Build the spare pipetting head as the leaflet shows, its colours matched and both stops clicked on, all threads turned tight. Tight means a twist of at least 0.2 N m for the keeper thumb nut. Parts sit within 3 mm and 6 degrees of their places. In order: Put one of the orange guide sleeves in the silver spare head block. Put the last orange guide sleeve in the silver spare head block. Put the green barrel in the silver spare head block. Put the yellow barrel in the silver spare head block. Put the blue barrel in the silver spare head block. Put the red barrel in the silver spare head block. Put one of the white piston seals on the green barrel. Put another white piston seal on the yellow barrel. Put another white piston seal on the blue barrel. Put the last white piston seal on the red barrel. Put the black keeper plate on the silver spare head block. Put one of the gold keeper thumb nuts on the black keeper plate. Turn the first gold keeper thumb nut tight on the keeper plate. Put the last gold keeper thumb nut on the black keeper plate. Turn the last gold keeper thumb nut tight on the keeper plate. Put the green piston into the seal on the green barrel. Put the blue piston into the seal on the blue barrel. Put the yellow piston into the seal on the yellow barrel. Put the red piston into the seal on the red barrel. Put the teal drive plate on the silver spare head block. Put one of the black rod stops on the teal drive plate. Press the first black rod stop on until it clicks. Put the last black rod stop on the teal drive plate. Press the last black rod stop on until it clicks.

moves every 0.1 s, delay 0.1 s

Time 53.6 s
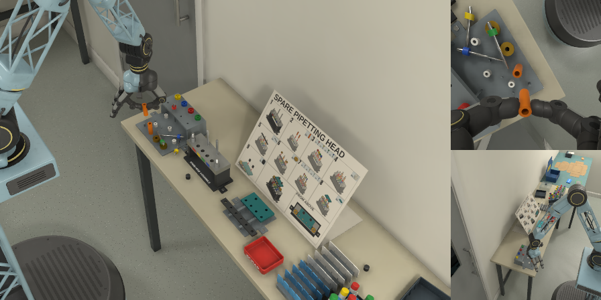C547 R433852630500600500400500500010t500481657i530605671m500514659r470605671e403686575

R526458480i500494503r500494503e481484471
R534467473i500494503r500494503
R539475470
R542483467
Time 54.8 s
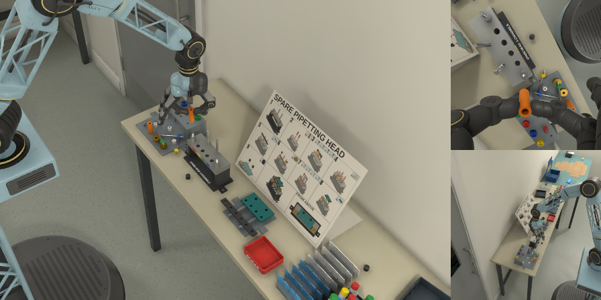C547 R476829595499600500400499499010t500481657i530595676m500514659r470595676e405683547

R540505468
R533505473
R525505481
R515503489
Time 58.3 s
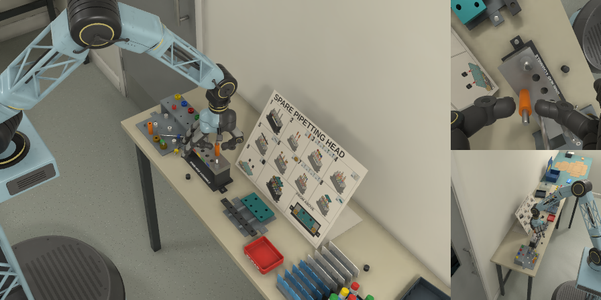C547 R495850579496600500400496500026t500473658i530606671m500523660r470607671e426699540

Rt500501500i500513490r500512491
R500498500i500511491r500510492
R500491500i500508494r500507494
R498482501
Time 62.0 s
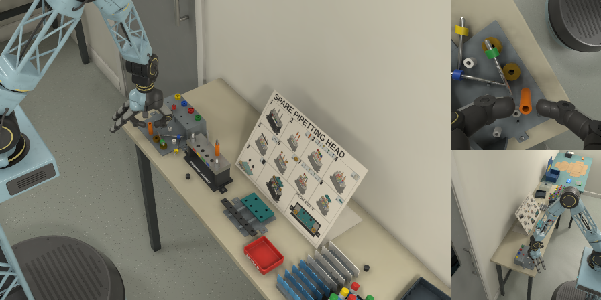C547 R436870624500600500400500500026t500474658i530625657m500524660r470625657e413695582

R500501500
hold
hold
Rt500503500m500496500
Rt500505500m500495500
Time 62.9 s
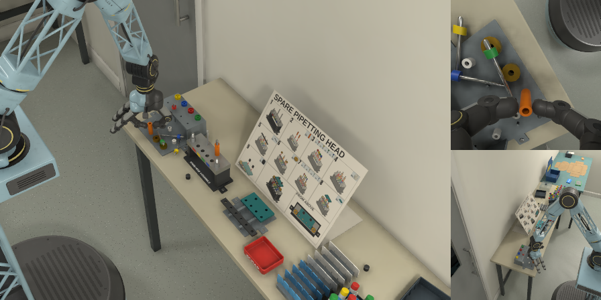C547 R436870624500600500400500500016t500479658i530625657m500518660r470625657e413695583

Rt500503500m500495500
Rt500500499m500498498r500499501
Rt500502498i500496503m500494496r500494505
Rt500505496i500493506m500490493r500493506
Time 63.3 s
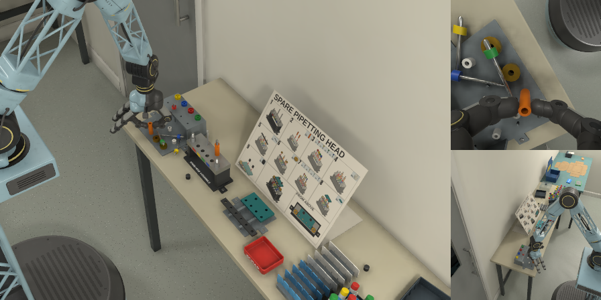C547 R436870624500600500400500500012t500480658i530625657m500515660r470624657e413695583

R500498500i500493506r500492506
R500494500t500507497i500492506m500490495r500492506
R502485499i500492506m500490496r500492506
R505475497i500492506r500492505
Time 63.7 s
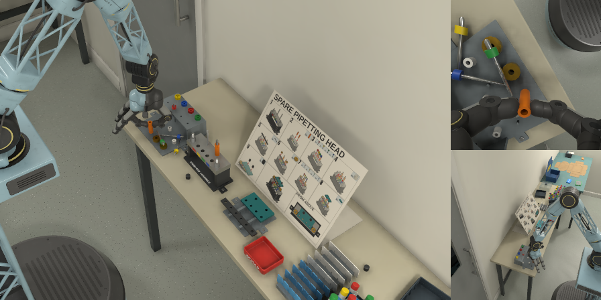C547 R436869624500600500400500500010t500481657i530616664m500514659r470615665e413695582

R511464493i500492505r500492505
R518456488i500492505r500492505
R523451485i500493505r500492505e480477463
R526449484i500492504r500492505
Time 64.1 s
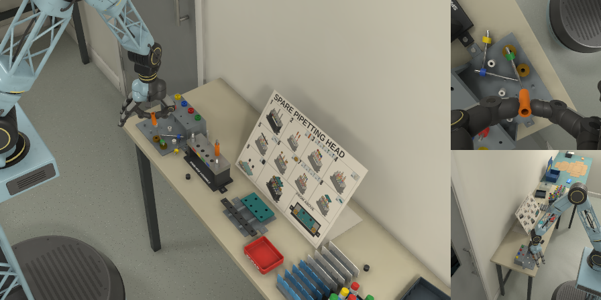C547 R441854620500600500400500500010t500481657i530606671m500514660r470606671e408688572

R529451483i500495503r500492504
R534457479i500500499r500494503
R541467475500500500500i500498501
R546479471r500497501
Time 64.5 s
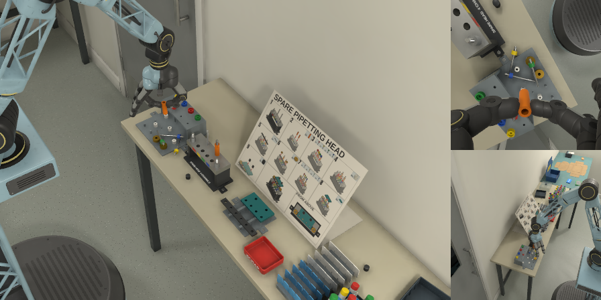C547 R453835613500600500400500500010t500481657i530602673m500514660r470597675e400681559

R549490469
R551497468
R550500469
R548502470
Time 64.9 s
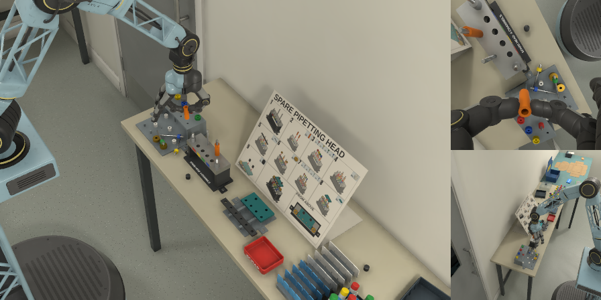C547 R472831600500600500400500500010t500481657i530599675m500514660r470594676e404682551

R541502474
R530501480
R517500489
R507500495
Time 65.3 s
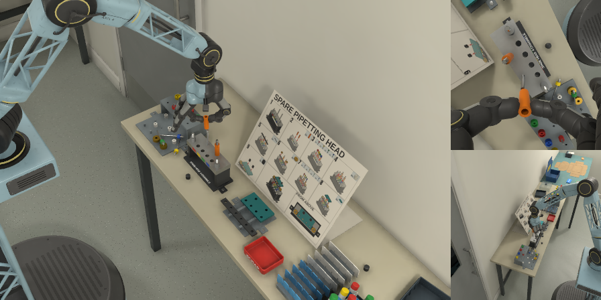C547 R487832590500600500400500500010t500481657i530598675m500514660r470594676e412687545

R502500499
hold
hold
hold
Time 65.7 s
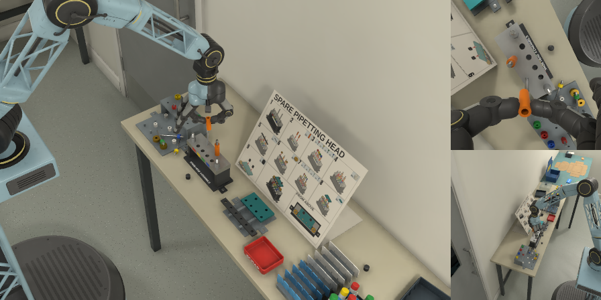C547 R488832590500600500400500500010t500481657i530598675m500514660r470594676e412688544

R499502500500500502500
R498504500500500504500
R498506500
R499508500
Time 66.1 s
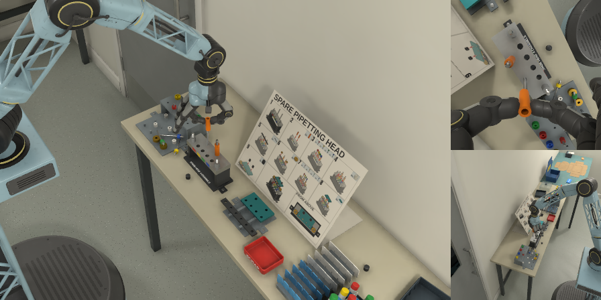C547 R487833590497600500400497500010t500481657i530598675m500514660r470594676e414689544

R499511500
R500515500
R500521500
R499526500
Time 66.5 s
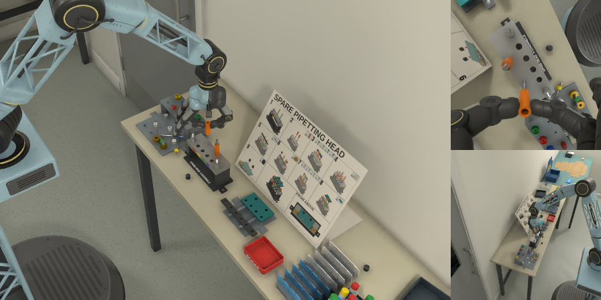C547 R487838590497600500400497500010t500481657i530598675m500514660r470594676e416691544

R500527500
R500525500
R500518500501500500500
R500512500
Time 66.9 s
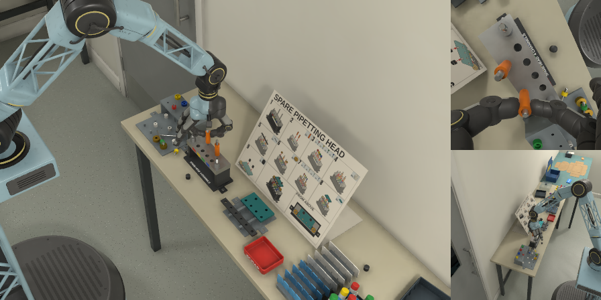C547 R487848590496600500400496500010t500481657i530598675m500514660r470594676e422695546

R500505500500500500500
R500502500
hold
hold
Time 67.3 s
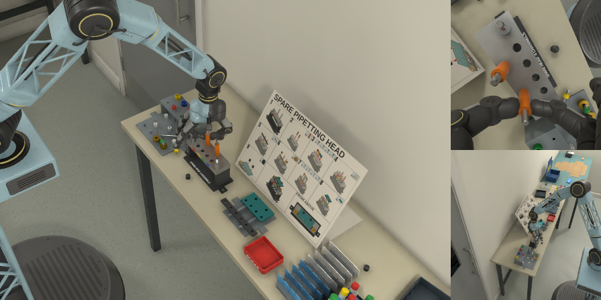C547 R487850590496600500400496500010t500481657i530598675m500514660r470594676e424697546

R500500500t500503499m500494497
Rt500499500m500499500
Rm500501500
R500499500t500499500
R500498500t500499500m500501500
R500495501t500499500m500501500
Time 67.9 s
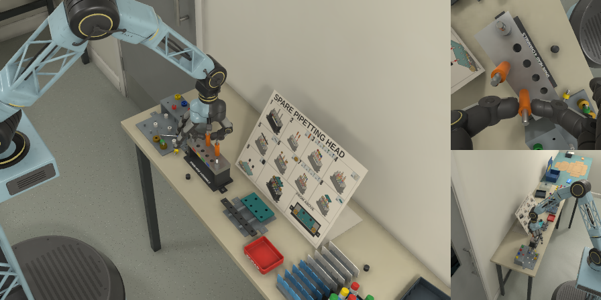C547 R487850590496600500400496500013t500480657i530598675m500515660r470594676e424697546

R499486503t500495500i500502499m500505499r500502499
R498476506500502500500t500491501i500514492m500510499r500515492
R497473511500509500500t500493501i500516490m500508500r500520489
R496477517500519500500t500497501i500514491r500520488
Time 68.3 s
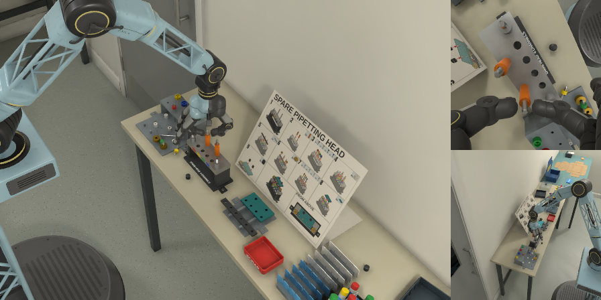C547 R487845591496600500400496501021t500476657i530602674m500520659r470598675e421694546

R494486521499527500500i500511492r500517488
R493491523499532500500t500501500i500511491r500511491
R493496524500534499500r500507494
R493498526500534499500i500505495r500504497
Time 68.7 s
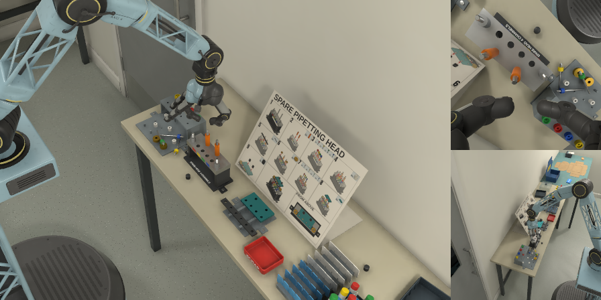C547 R485838599497600501406497534029t500473658i530619662m500525660r470621660e416690552

R492500527500534499500i500505496
R492500529500534500500
R493501527499535500500
R493503525499534500500
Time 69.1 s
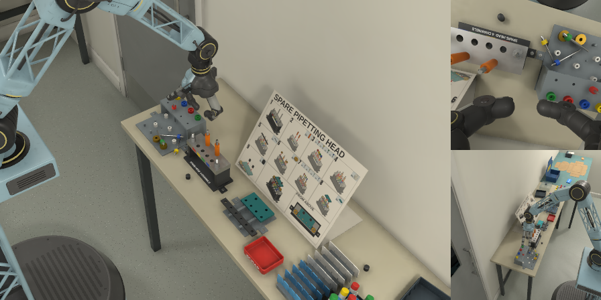C547 R482838609499600502432498573028t500473658i530622660m500525660r470625657e413689563

R493505523499534499500
R494507522499534499500
R495511520499532500500e495506529
R495518520500527500500e499509528
